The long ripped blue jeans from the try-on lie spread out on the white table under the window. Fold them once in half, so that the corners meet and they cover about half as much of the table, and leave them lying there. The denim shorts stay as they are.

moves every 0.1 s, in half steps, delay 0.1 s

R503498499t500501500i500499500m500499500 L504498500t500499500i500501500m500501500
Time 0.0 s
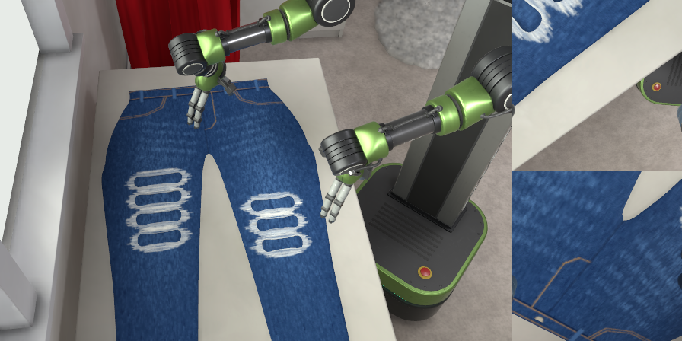C553 R479761505500600500437500422126t500425646i512574647m488574647e548683516 L561761433500600500563500578126t500575645i512426647m488426647e629679445

R492492493499504506500t500509500i500491500m500491500 L497490498499498502500t500491500i500509500m500509500
R475482484499512513500t500506502i500497501m500497501 L487480495498494503500t500488500i500512500m500512500
R448468466499524527500t500516504i500488503m500488503 L471462491497488505500t500489500i500511500m500511500
R425452449497536537500t500503499i500497499m500497499 L458446488494482506500t500496501i500503501m500503501
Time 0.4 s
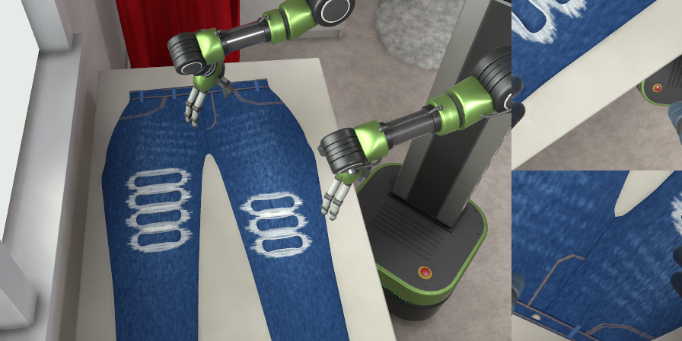C553 R477760503496600500434497425120t500432647i512569647m488569647e548683516 L559759433499600499562501579112t500565646i512436647m488436647e629679445

R412440437495544545500t500499498i500499499m500499499 L451434486493478508500t500483502i500512502m500512502
R410430431491548548500t500497497i500501498m500501498 L449426485492476509500t500496500i500503500m500503500
R416424432488552546500t500506501i500495501m500495501 L451424486494474510500t500484501i500513501m500513501
R423418434484554544500t500523502i500483502m500483502 L452422487496474511500t500505498i500496498m500496498
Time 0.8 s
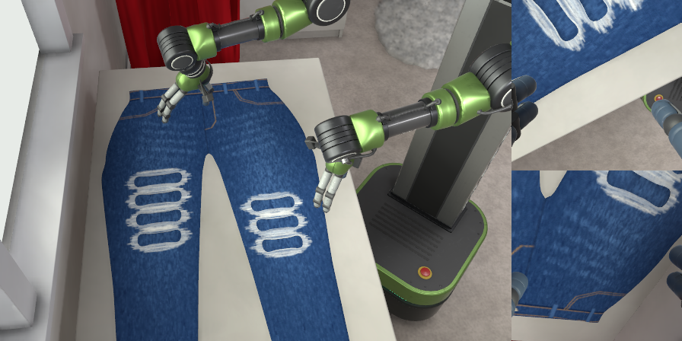C553 R461750492470596501421476444112t500435646i512564647m488564647e545679512 L551749430495600495551507586093t500555647i512444648m488444648e626677444

R430414433485554540500t500505501i500497501m500497501 L454420488497476510500t500507499
R436412434481556538500t500493498i500505498m500505498 L456420489497476510500t500510498
R444410432479556534500 L459418491498476508500
R452410434476558530500 L461418492500476509500
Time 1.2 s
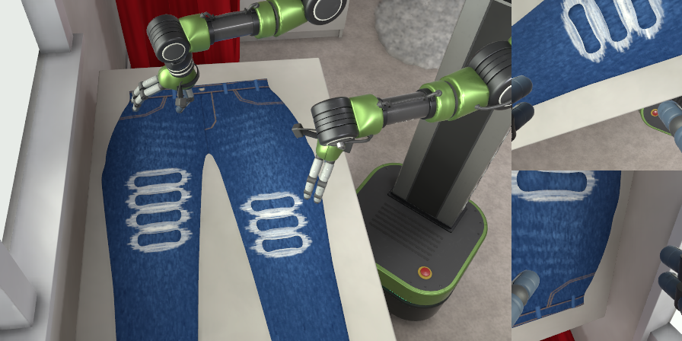C553 R448736481450586506416453475102t500441647i512560648m488560648e541675508 L542735428490599492537511592101t500560646i512441647m488441647e624674443

R459406434475558527500 L464416494501476510500
R468408434473560524500 L468416496501476510500
R475408433470560520500 L470414497501476510500
R485410432468560516500 L471412498502478508500
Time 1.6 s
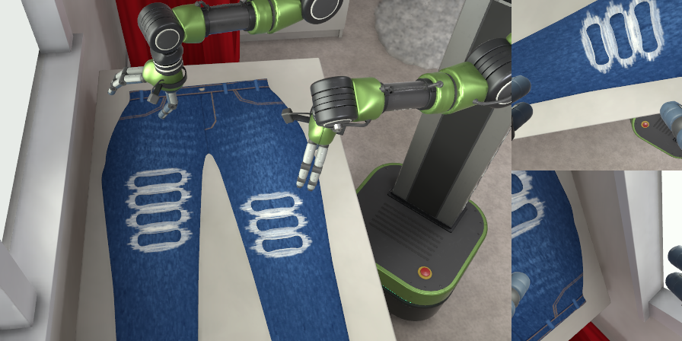C553 R440720469440579513422439512110t500436646i512564646m488564646e538671503 L535721427486599490523513597103t500561645i512441646m488441646e622672442

R494410430466558511500 L476412498502478508500
R501412429464558507500 L478412499504478509500
R508412424461558503500 L481412501504478509500
R515412424461558501500 L484412505505478507500
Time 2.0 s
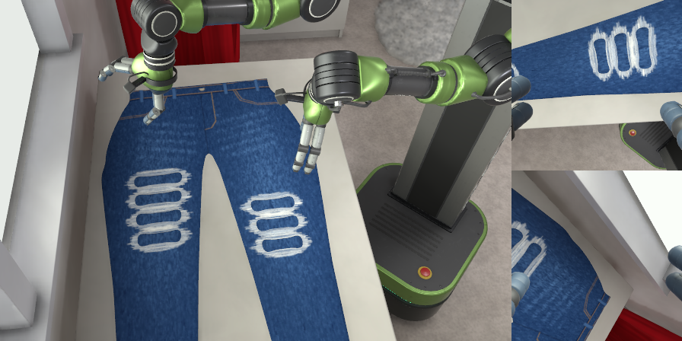C553 R439705457441578519437441550111t500436646i512564646m488564646e536666498 L530706426483598490509512599103t500561645i512441646m488441646e619669441

R524414420459556495500 L485410506505480507500
R530414418458554490500 L489410508507480508500
R538416416457552487500 L492412507507480508500
R545414413457550483500 L495412509509482508500
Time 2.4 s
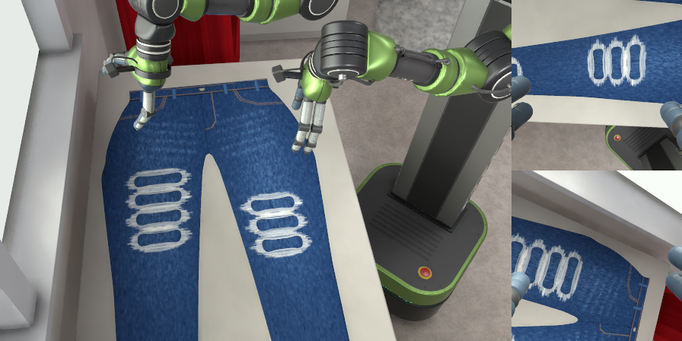C553 R442691443450585517457458580111t500436646i512564646m488564646e534661492 L527691427480597491496509600103t500561645i512441646m488441646e617666440

R552414408454548479500 L497412510509482508500
R558410404455546475500 L500412512509482508500
R558418413459540475500 L503422511508484507500
R551430430467530477500 L504434509506488506500
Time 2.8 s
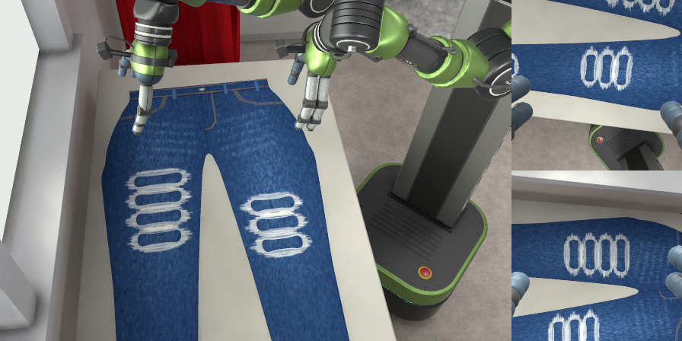C553 R451677427465593506480486597111t500436646i512564646m488564646e533655487 L526676429476597493485503599103t500561645i512441646m488441646e615664439

R535452453478520483500 L503458506505492503500
hold
R508492493 L503492502
hold
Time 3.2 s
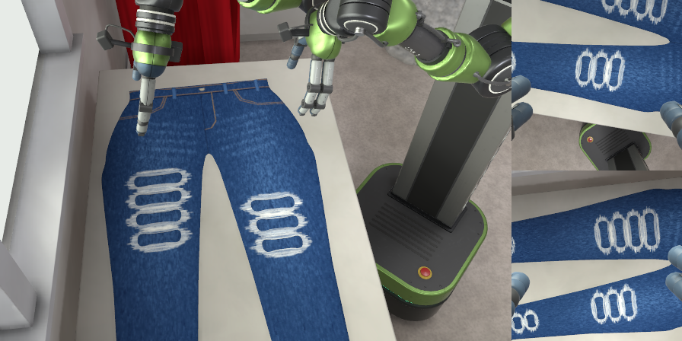C553 R456669419474597498491499600111t500436646i512564646m488564646e533652484 L526669430475597495480500598103t500561645i512441646m488441646e613662439

hold
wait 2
R506496501
R508496502 L506498501
hold
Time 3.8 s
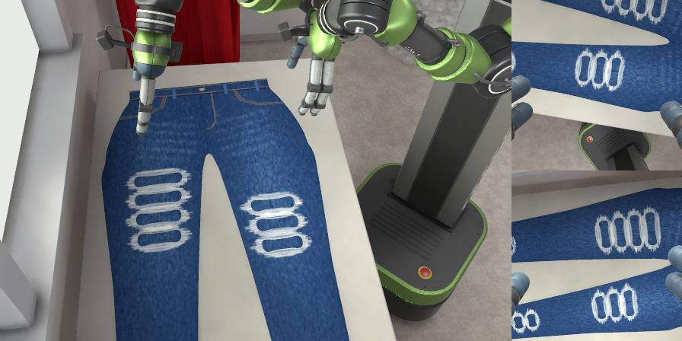C553 R456669419474597498491500600111t500436646i512564646m488564646e533652484 L526669430475597495480500598103t500561645i512441646m488441646e613662439

R506496501 L506496501
hold
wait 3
R504500500 L504502500
R504506500e498504499 L504506500e499506497
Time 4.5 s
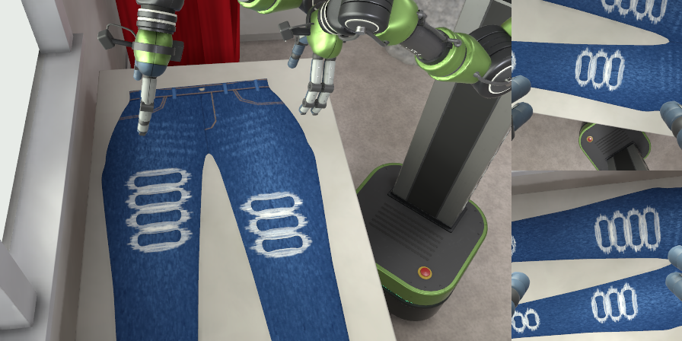C553 R457669419474597498491500600111t500436646i512564646m488564646e533652484 L526669430475597495480500598103t500561645i512441646m488441646e613662439

R504514500e498514499 L504514500e499514497
R504522500e498522499 L504522500e499522497
R503528502e498528499 L504530500e499530497
R503536502e498536499 L504538500e499536497
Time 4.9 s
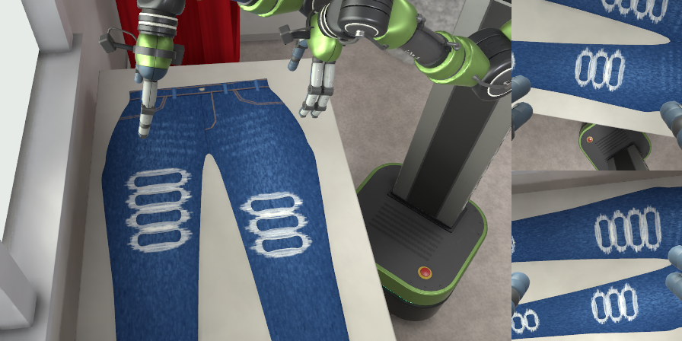C553 R457671419474597498491500600111t500436646i512564646m488564646e533655484 L526671430475597495480500598103t500561645i512441646m488441646e614664439

R503544502e498544499 L504546500e498544499
R504552500e498550499 L503554502e498550499
R504558500e500554500 L503560502e501554498
R504564500e500556500 L503564502e503556499
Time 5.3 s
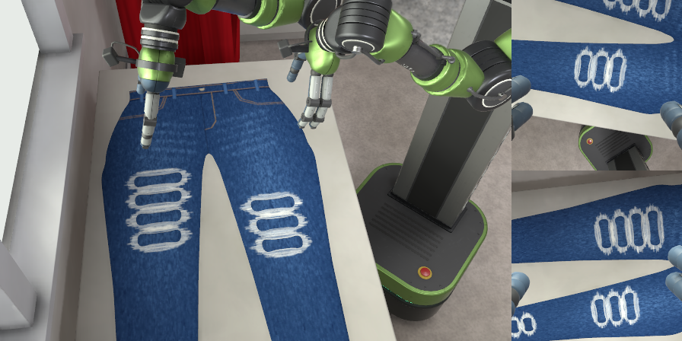C553 R457679419474597498491500600111t500436646i512564646m488564646e533662484 L527679430475597495480500598103t500561645i512441646m488441646e614672439

R504560500e500554500 L503560499e501554498
R504554500e498552499 L503556499e499552497
R504552500e498550499 L503554499e499552497
R504552500e498550499 L504552500e499552497
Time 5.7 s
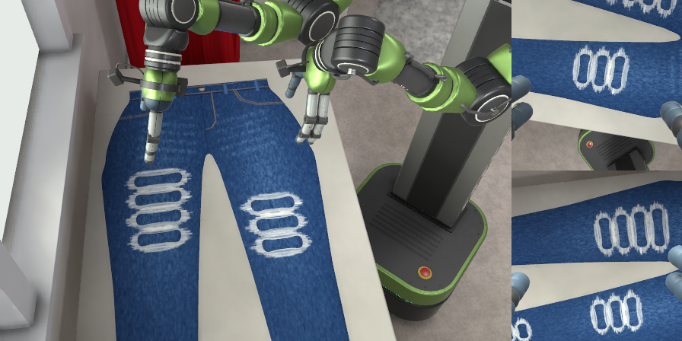C553 R457690419474597498491500600111t500436646i512564646m488564646e534672484 L526690430475597495480500598103t500561645i512441646m488441646e614682439

R502552501e498550499 L504552500e499552497
R502552501e498552499 L504552500e498552499
R502552501e498552499 L503552502e498552499
R504554500e498552499 L503554502e498552499
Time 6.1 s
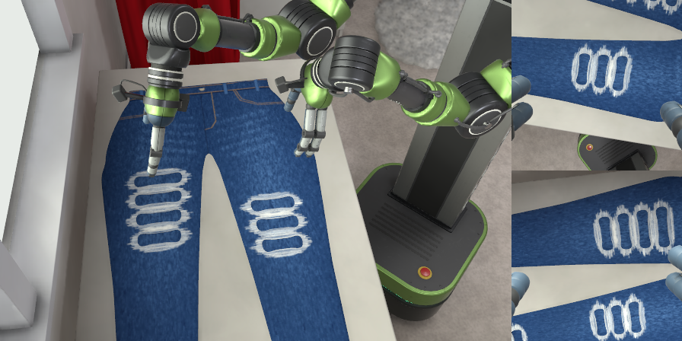C553 R457699419474597498491500600111t500436646i512564646m488564646e533682484 L527699430475597495480500598103t500561645i512441646m488441646e614691439

R504552500e498552499 L503552502e498550499
R504552500e498552499 L504554500e499552497
R504554500e498552499 L503554499e499552497
R504552500e498552499 L503554499e499552497
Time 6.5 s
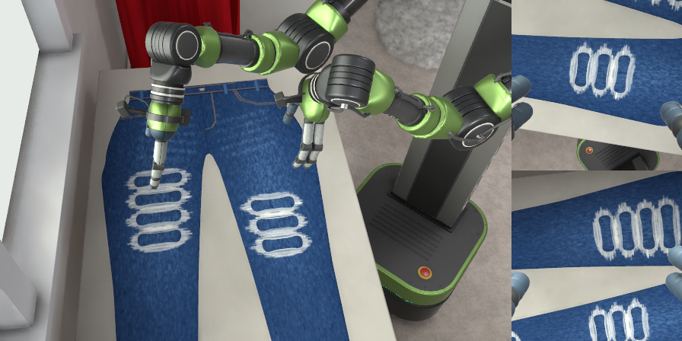C553 R457709419474597498491500600111t500436646i512564646m488564646e534691484 L527709430475597495480500598103t500561645i512441646m488441646e614701439

R503550502e498550499 L503550499e498550499
R503550502e498550499 L504552500e499552497
R502550501e498550499 L504550500e498550499
R503554499e498552499 L503554502e498552499
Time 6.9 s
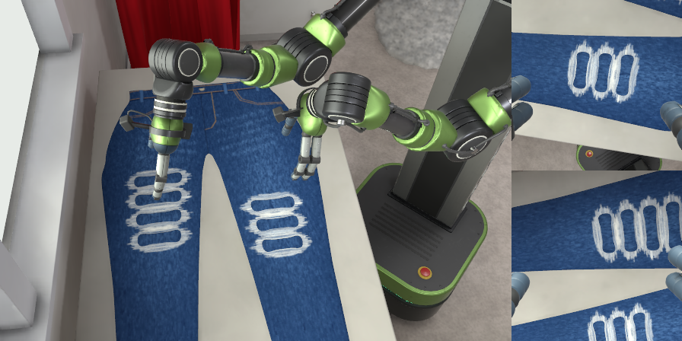C553 R457718419474597498491500600111t500436646i512564646m488564646e534700484 L526718430475597495480500598103t500561645i512441646m488441646e614710439

R503552499e498552499 L502552501e498552499
R504552500e498554499 L502554501e498554499
R503554502e498554499 L503554499e499554497
R503554502e500554500 L504556500e499554497
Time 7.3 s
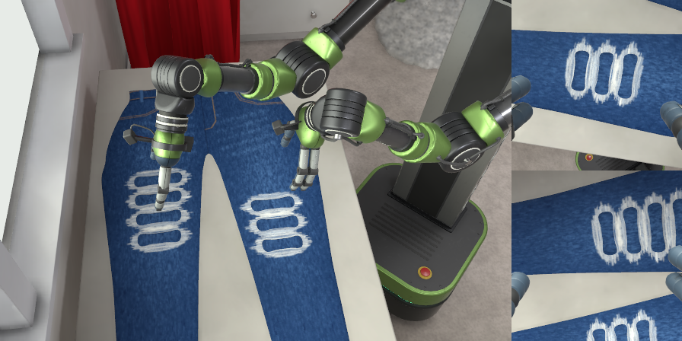C553 R457728419474597498491500600111t500436646i512564646m488564646e533710484 L526728430475597495480500598103t500561645i512441646m488441646e614720439

R503556502e500554500 L504556500e501554498
R504550500e498550499 L504552500e498552499
R503550499e498550499 L502550501e498550499
R503552499e498550499 L502552501e498552499
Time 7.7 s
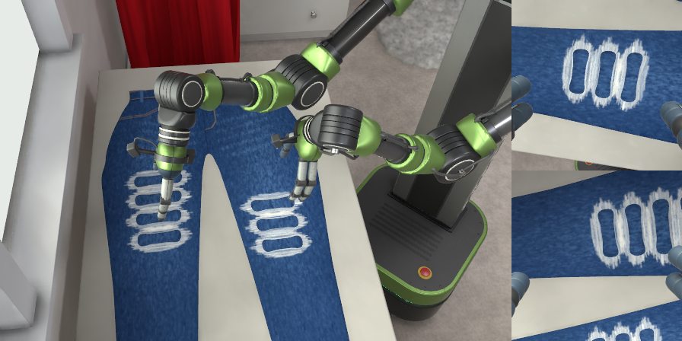C553 R457738419474597498491500600111t500436646i512564646m488564646e534720484 L527738430475597495480500598103t500561645i512441646m488441646e614729439

R503552499e498552499 L502554501e498552499
R503554502e500554500 L504554500e499554497
R503552502e500554500 L504554500e499554497
R503552502e498552499 L504552500e499552497
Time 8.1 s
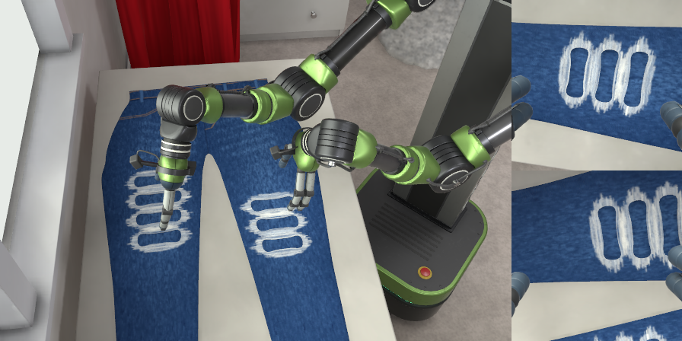C553 R457747419474597498491500600111t500436646i512564646m488564646e533729484 L526747430475597495480500598103t500561645i512441646m488441646e614739439

R503552499e498552499 L503554499e498552499
R503552499e498552499 L502554501e498552499
R503552499e498552499 L502554501e498552499
R503550499e498552499 L502550501e498552499
